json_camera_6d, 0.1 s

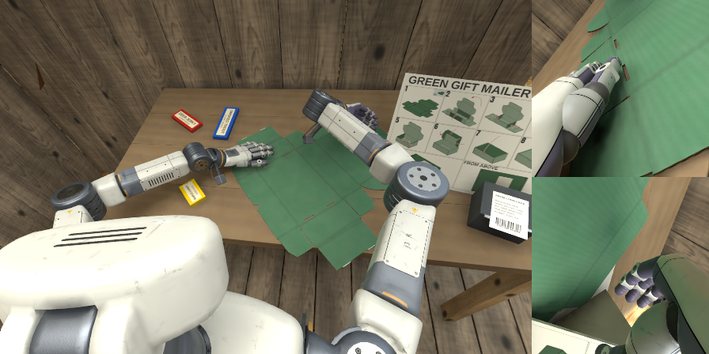R 321 -130 850, 87 49 9, 18 -47 86, 57, tips 15 11 124, 21 83 126, 4 83 125, -12 83 121, -28 85 109. L -55 -21 990, 30 46 83, -80 60 -4, 31, tips 55 -104 74, 27 -144 96, 5 -155 100, -17 -144 97, -40 -122 85. Base. Camera 1533, -10 -60 -80
{"right": {"position": [0.321, -0.130, 0.850], "rotation": [-0.462, 0.736, 0.495, 0.175, -0.471, 0.865], "gripper": 0.057, "thumb": [0.015, 0.011, 0.124], "index": [0.021, 0.083, 0.126], "middle": [0.004, 0.083, 0.125], "ring": [-0.012, 0.083, 0.121], "little": [-0.028, 0.085, 0.109]}, "left": {"position": [-0.055, -0.021, 0.990], "rotation": [0.522, 0.652, -0.550, -0.797, 0.602, -0.041], "gripper": 0.031, "thumb": [0.055, -0.104, 0.074], "index": [0.027, -0.144, 0.096], "middle": [0.005, -0.155, 0.100], "ring": [-0.017, -0.144, 0.097], "little": [-0.040, -0.122, 0.085]}, "base": [0.000, 0.000, 0.000]}

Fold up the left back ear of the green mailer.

{"right": {"position": [0.321, -0.130, 0.850], "rotation": [-0.462, 0.736, 0.494, 0.175, -0.471, 0.865], "gripper": 0.057, "thumb": [0.015, 0.011, 0.125], "index": [0.021, 0.083, 0.126], "middle": [0.004, 0.083, 0.125], "ring": [-0.012, 0.083, 0.121], "little": [-0.027, 0.085, 0.109]}, "left": {"position": [-0.055, -0.008, 1.000], "rotation": [0.536, 0.644, -0.546, -0.791, 0.609, -0.058], "gripper": 0.030, "thumb": [0.055, -0.104, 0.074], "index": [0.027, -0.143, 0.098], "middle": [0.005, -0.153, 0.103], "ring": [-0.017, -0.145, 0.097], "little": [-0.040, -0.122, 0.085]}, "base": [0.000, 0.000, 0.000]}
